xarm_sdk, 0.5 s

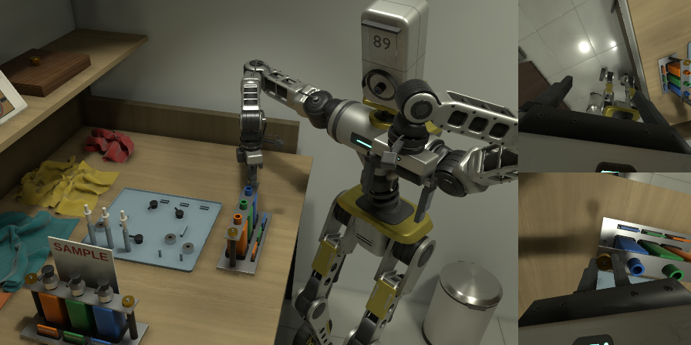R 242 -310 146, -3 3 -100, 49 87 1, 25. L 369 236 443, 0 0 -100, 0 -100 0, 110. Base. Camera 1058 590 977, -57 -61 -55, -74 67 4
right.set_servo_cartesian([241.6, -310.2, 146.0, 179.7, -2.4, 150.4])
right.set_gripper_position(195)
left.set_servo_cartesian([369.4, 235.7, 443.4, 180.0, -0.1, 0.0])
left.set_gripper_position(850)
base.move(0.0, 0.0, 0.0)

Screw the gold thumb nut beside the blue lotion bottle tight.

right.set_servo_cartesian([242.2, -309.9, 145.8, 182.1, -1.1, 90.5])
right.set_gripper_position(133)
left.set_servo_cartesian([369.7, 235.6, 443.0, 180.0, -0.1, 0.0])
